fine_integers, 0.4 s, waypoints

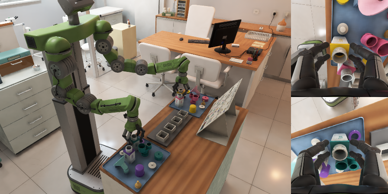R 502 -180 81, 0 0 -100, 45 90 0, 53, tips 18 -34 147, 18 35 147, -18 35 147, -18 -35 147. L 588 433 81, 0 0 -100, 99 -11 0, 53, tips 18 34 147, 18 -35 147, -18 -35 147, -18 35 147. Base. Camera 954 -949 952, -37 75 -55, 90 43 -1
50160,-18004,8121,7179,30540,6,5288,1842,-3402,14695,1842,3486,14688,-1842,3486,14688,-1842,-3488,14687,58806,43327,8074,23338,20980,20,5269,1842,3415,14686,1842,-3455,14694,-1842,-3454,14694,-1842,3453,14691,0,0,0

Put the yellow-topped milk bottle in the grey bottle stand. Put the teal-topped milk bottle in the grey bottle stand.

50158,-18002,8122,7180,30542,5,2771,1843,-921,13966,1842,158,13603,-1842,178,13601,-1842,-237,13642,58815,43327,8070,23457,20932,-26,2780,1843,912,13999,1842,-71,13605,-1842,-157,13604,-1842,153,13595,78,-57,1
